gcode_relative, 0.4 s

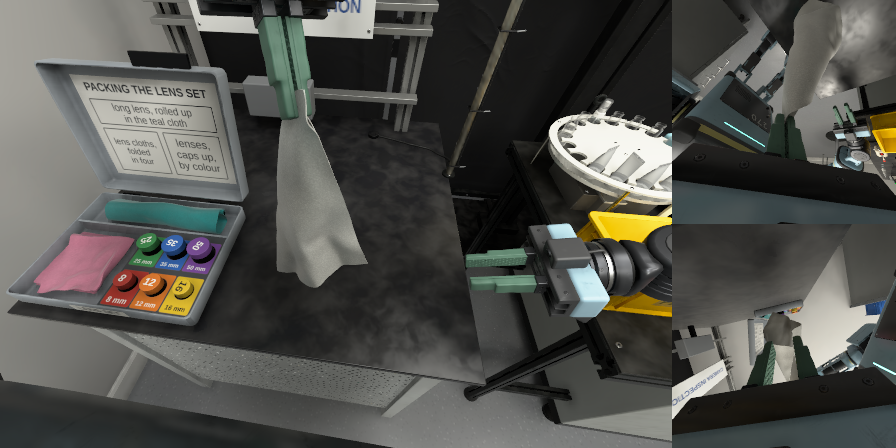R 427 -156 128, -1 95 -30, -100 -1 0, 26. L 436 81 347, -49 -22 -85, 60 -78 -15, 2. Base. Head 8 50. Camera 204 11 467, 64 9 -77, 14 -99 0

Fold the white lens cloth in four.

T2 G91 G1 X0.4 Y-1.7 Z-0.6 A0.0 B0.0 C4.1 S0.0
